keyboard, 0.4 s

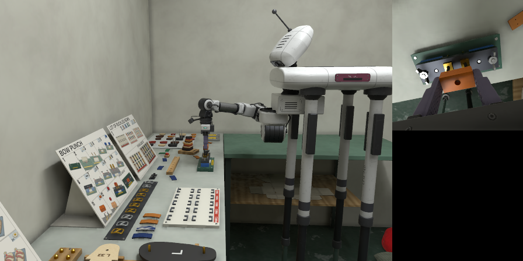R 50 400 1696, 0 100 0, 8 0 100, 50. Base. Camera 516, 0 18 98, 100 1 0

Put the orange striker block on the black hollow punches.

> a1 f1 x10
